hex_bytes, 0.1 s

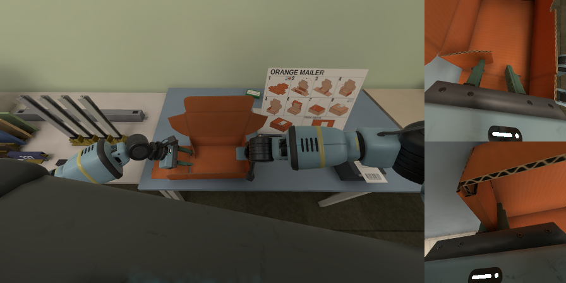R 145 551 308, -1 91 41, -100 0 -2, 9. L -98 537 291, 70 69 18, 3 22 -97, 44. Base. Head 10 55. Camera 1337, 0 82 57, 100 0 0

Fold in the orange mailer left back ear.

800800800800800800FFF84176588D84F80384C9AD800800800800800
